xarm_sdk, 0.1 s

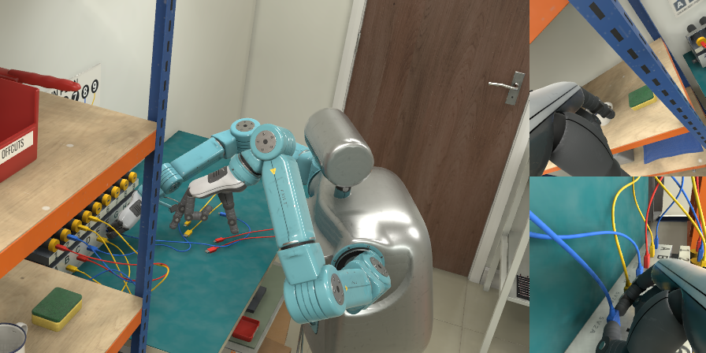R 695 -266 818, 64 -27 -72, 33 94 -6, 4, tips 19 33 106, 19 59 108, 6 45 62. L 475 300 1210, 0 0 -100, -100 0 0, 72, tips 15 12 123, 16 -105 124, 6 -44 74. Base. Camera 565 1471 1938, -14 -88 -46, -99 9 14
right.set_servo_cartesian([694.5, -265.6, 818.1, -175.2, 43.5, 164.1])
right.set_gripper_position(37)
right.move_thumb(19.3, 32.7, 106.4)
right.move_index(18.6, 59.1, 108.2)
right.move_middle(6.2, 44.7, 62.1)
left.set_servo_cartesian([475.0, 299.6, 1210.1, -179.9, -0.1, -90.0])
left.set_gripper_position(636)
left.move_thumb(15.2, 12.3, 123.0)
left.move_index(15.5, -105.4, 123.8)
left.move_middle(6.1, -43.8, 74.3)
base.move(0.0, 0.0, 0.0)

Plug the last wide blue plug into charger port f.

right.set_servo_cartesian([695.0, -267.7, 816.2, -174.9, 43.3, 164.2])
right.set_gripper_position(59)
right.move_thumb(19.9, 30.2, 106.8)
right.move_index(18.3, 59.8, 108.0)
right.move_middle(6.2, 44.7, 62.2)
left.set_servo_cartesian([475.2, 299.2, 1210.1, -179.9, 0.0, -90.0])
left.set_gripper_position(637)
left.move_thumb(15.2, 12.0, 123.1)
left.move_index(15.9, -105.7, 124.2)
left.move_middle(6.1, -43.8, 74.2)
base.move(-0.1, 0.2, 0.0)
